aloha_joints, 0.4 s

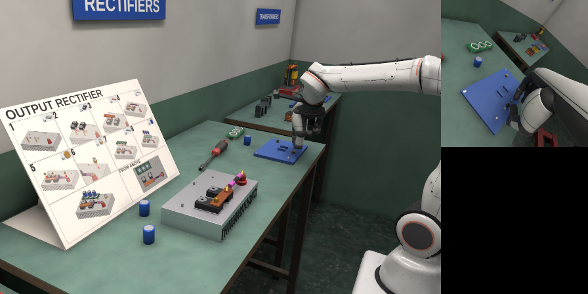R joints 17 -14 117 -53 67 47, 474 -225 37, 0 -1 -100, 36 -93 1, 3, tips 24 49 154, 26 85 157, 9 62 106, -14 57 94, -31 56 84. Torso joints 256. Base. Camera 155 950 476, 43 -83 -36, -88 -48 6
[0.299, -0.244, 2.036, -0.924, 1.173, 0.829, 0.02, 0.024, 0.049, 0.154, 0.026, 0.085, 0.157, 0.009, 0.062, 0.106, -0.014, 0.057, 0.094, -0.031, 0.056, 0.084, 0.256, 0.000, 0.000, 0.000]

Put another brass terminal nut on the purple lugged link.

[0.269, -0.207, 2.036, -0.961, 1.185, 0.917, 0.02, 0.024, 0.049, 0.155, 0.026, 0.085, 0.157, 0.009, 0.062, 0.106, -0.014, 0.057, 0.094, -0.030, 0.055, 0.084, 0.256, 0.000, 0.000, 0.000]
